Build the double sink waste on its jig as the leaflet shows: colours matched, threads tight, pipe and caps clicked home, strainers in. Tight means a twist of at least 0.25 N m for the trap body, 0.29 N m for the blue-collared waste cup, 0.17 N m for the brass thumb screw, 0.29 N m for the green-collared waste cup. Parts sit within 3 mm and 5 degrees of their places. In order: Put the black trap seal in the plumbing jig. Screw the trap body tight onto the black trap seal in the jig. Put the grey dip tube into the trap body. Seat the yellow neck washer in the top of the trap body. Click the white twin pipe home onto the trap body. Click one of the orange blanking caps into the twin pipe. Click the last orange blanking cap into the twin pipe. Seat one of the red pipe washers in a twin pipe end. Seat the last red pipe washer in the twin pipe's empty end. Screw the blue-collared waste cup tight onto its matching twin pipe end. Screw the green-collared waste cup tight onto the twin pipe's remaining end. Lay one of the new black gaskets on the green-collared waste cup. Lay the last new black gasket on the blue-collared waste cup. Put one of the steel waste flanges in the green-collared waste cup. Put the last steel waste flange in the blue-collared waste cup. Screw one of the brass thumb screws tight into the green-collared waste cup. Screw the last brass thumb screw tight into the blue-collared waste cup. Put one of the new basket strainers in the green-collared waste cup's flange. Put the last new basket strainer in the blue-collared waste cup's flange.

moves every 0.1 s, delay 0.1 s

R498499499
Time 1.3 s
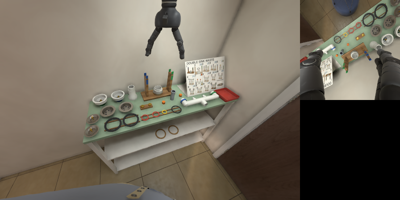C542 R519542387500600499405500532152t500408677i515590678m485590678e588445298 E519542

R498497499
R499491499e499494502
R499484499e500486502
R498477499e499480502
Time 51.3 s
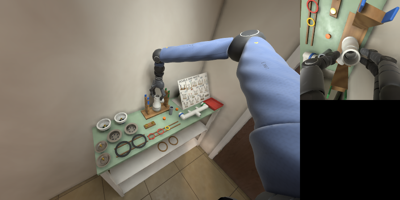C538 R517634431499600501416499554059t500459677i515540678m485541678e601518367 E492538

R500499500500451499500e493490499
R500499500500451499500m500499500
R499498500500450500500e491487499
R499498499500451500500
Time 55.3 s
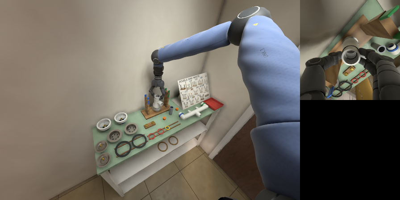C538 R516634432500600500585500447041t500469676i515532678m485533678e593505365 E492538

R500498499500551500500
R500498498500550500500
R500499498500549500500
R500499498500549500500e506518504
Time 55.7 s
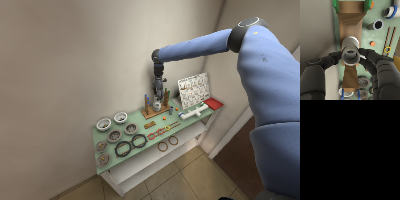C538 R517634432500600500526500403041t500468676i515532678m485533678e597512367 E492538

R500498498500549500500
R500498498500549500500e505516503
R499499498500549501500
R499498497500549501500
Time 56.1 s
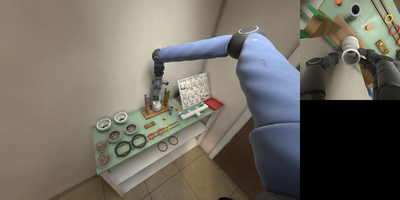C538 R517634432500600500454500411041t500469676i515532678m485533678e600518367 E492538

R499498497499549500500e503515503
R499499497499549500500
R498499497500549500500e503513502
R499498497500549500500
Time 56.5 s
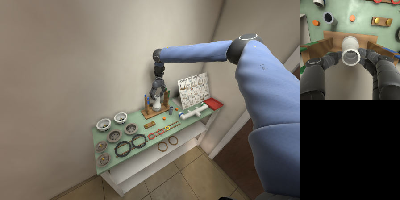C538 R517634432499600500406499466041t500468676i515532678m485533678e602524368 E492538

R498498497500548500500
R498499497500546501500e502512502
R498498498500536501500e499502501
R498498498500524500500e496493500
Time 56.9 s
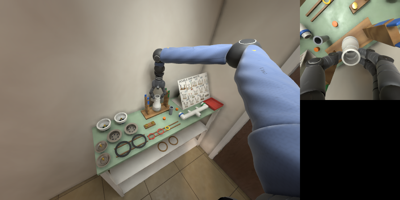C538 R517635431500600501405499530041t500469676i515532678m485533678e603527368 E492538

R498498498500517500500e494487499
R498498498500515501500e496486498
R498498498500516501500e494487499
R499498498500517500500e494487499
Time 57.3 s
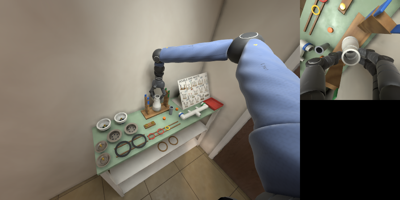C538 R517634431500600500415500553041t500468676i515532678m485533678e601520367 E492538

R498498498500517500500e494489499
R499498499500497500500e499506502
hold
hold
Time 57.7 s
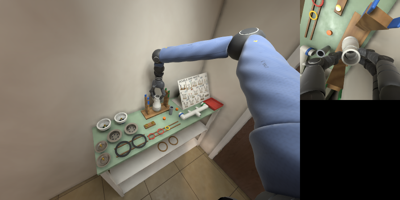C538 R517634431500600500417500555041t500468676i515532678m485533678e600519367 E492538

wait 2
Rt500519494i500486496m500484496
Rt500506498i500495499m500495499
Rt500499500i500501500m500501500
Rt500498500i500502500m500502500
Rt500497500i500503500m500503500
Rt500497500i500504500m500504500
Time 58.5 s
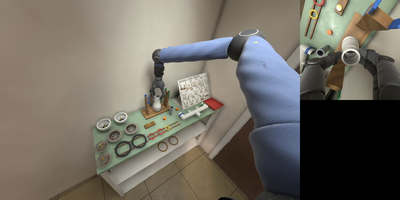C538 R517634431500600500417500556047t500465677i515534678m485535678e600519368 E492538

Rt500492500i500507500m500507500
Rt500494500i500505500m500504500
R499499498
hold
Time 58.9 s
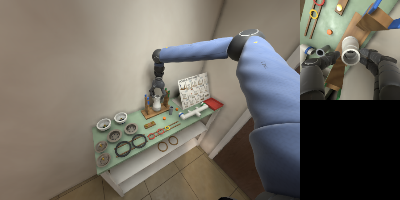C538 R517634431500600500417500555059t500459677i515540678m485540678e601519367 E492538

hold
hold
R499486499t500502500i500498500m500498500e495484497
R500473499t500508499i500494499m500494499e493472494
R502470497500496500500t500504500i500498500m500497500e499477493
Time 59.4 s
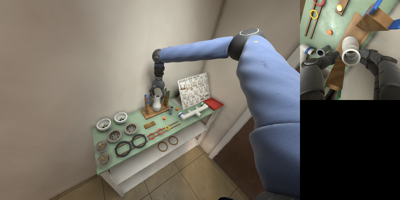C538 R517631431500600500417500555057t500459677i515539678m485540678e599512365 E492538

R507477495500492500500t500510498i500492499m500492499
R515482494500487500500t500497501i500501501m500501501
R522486492500483500500
R527492489500479499500
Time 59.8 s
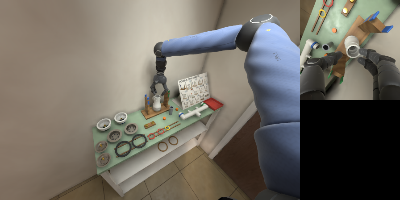C538 R522622430500600501409499542047t500465676i515535678m485535678e606507362 E492538

R530498488500475499500t500498500i500502500m500502500e522493488
R529505489500474499500e521496489
R527510489500473500500e520501491
R525517490500472500500e521512494
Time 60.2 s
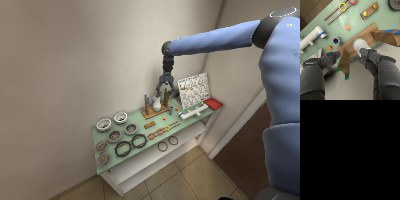C538 R534623425500600501400500506054t500461677i515537678m485538678e615504356 E492538

R524523490500472500500e520517496
R523530490500472499500
R522532491500474499500
R518529492500482500500
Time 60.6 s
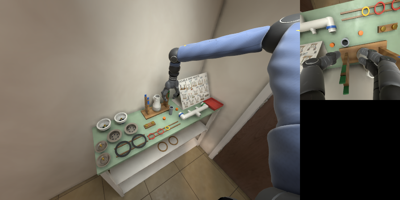C538 R545634422500600500406500465054t500461677i515538678m485538678e623510354 E492538

R512522493500491500500
R506511496
hold
hold
